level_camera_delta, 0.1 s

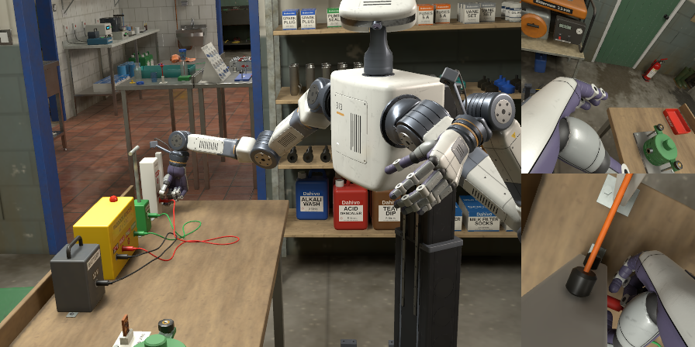R -363 735 2137, -35 63 -70, 10 76 64, 14, tips 16 27 106, 17 68 108, 6 44 67, -10 42 60, -22 41 53. L 217 356 1098, -84 52 13, 8 -11 99, 96, tips 15 12 123, 21 -106 124, 4 -106 125, -13 -107 122, -28 -104 102. Base. Camera 782, -1 29 96, 100 4 0

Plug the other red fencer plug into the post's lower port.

R500500500500500500499t501500500i500499500m500500505r500498504l501497504 L500500500 B500500500
